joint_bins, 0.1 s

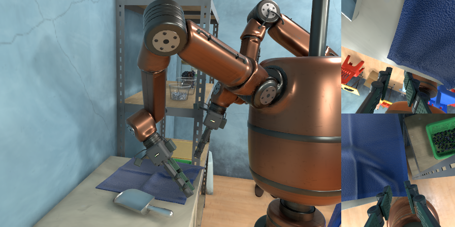R joints 150 -3 -109 118 79 -27 -65, 291 269 884, 23 21 -95, 70 -72 1, 30. L joints 21 119 -60 134 128 -64 54, 134 441 841, -51 -41 -75, 72 -68 -11, 30. Torso joints 352. Camera -505 946 1296, 81 -54 -24, -55 -84 4

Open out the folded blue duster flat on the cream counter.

128 128 128 128 128 128 128 56 131 136 126 130 135 130 117 56 128
